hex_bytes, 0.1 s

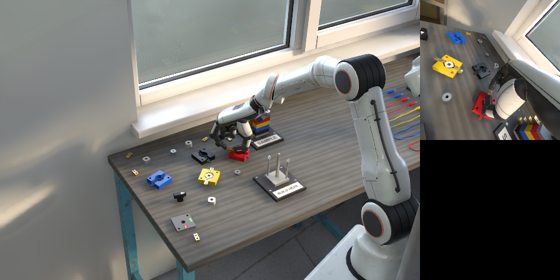R 71 1109 1473, -3 100 -6, -93 -1 36, 10, tips 24 44 155, 26 86 157, 9 64 89, -14 60 80, -31 59 72. Base. Camera 1128, 0 59 81, 100 0 0

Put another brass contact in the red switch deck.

80380280380488C7F5FFF800800800800800800800800800800800800800800800800800800
